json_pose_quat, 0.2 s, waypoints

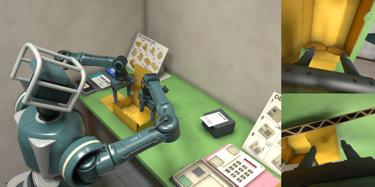R 483 -37 916, -1 11 -99, -4 -99 -11, 73. L 488 173 902, 0 -1 -100, -100 5 0, 74. Base. Camera -250 -874 1816, 52 63 -57, 77 -64 0
{"right": {"position": [0.483, -0.037, 0.916], "rotation": [0.053, -0.998, 0.021, 0.004], "gripper": 0.073}, "left": {"position": [0.488, 0.173, 0.902], "rotation": [0.003, 0.688, -0.726, 0.005], "gripper": 0.074}, "base": [0.000, 0.000, 0.000]}

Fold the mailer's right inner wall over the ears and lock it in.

{"right": {"position": [0.485, -0.018, 0.895], "rotation": [0.058, -0.998, 0.020, 0.003], "gripper": 0.065}, "left": {"position": [0.487, 0.174, 0.887], "rotation": [0.004, 0.687, -0.727, 0.002], "gripper": 0.075}, "base": [-0.001, 0.000, 0.000]}
